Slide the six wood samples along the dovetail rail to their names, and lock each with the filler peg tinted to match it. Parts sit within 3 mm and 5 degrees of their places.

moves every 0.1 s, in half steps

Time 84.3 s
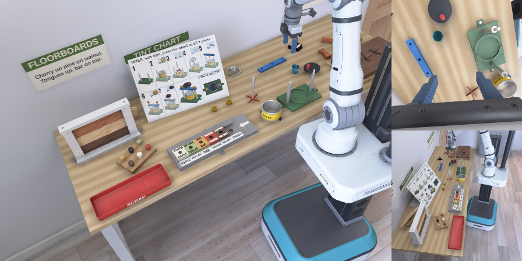C547 R588729578500600500524500403072e604625498

R533546598500478500500
R535546599500480500500
R536544597500480500500
R536544597503478500500
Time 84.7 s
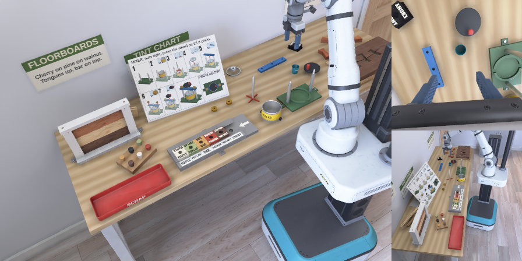C547 R595738599500600499539499408072e605636517

R535544599503478500500
R536544597500478500500
R536546597500480500500
R533546598502480501500
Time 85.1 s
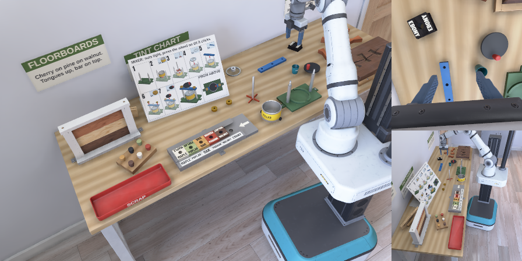C547 R602747619500600499552499415072e608650534

R534544596503480500500
R534546596501478498500
R534550596500478500500
R532554592500480500500
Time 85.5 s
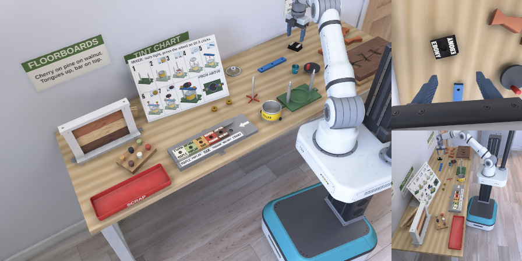C547 R609757639500600499565500424072e611671550

R529558583502480501506
R519558553503484500500
R508554526503488500500
R500530507501492498500
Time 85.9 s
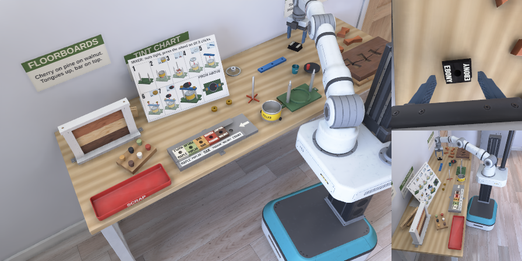C547 R613769650500600500573500432078e613694559

hold
R499500502
R500498500
hold
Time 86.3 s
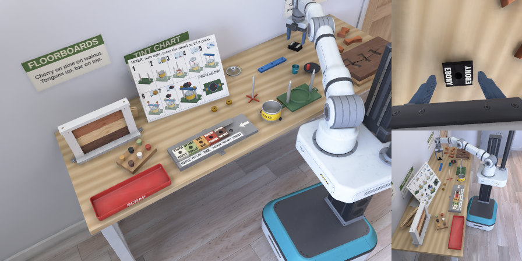C547 R613771650500600500574500433078e613696559

hold
R501512496502502501500
R499526492
R500532493
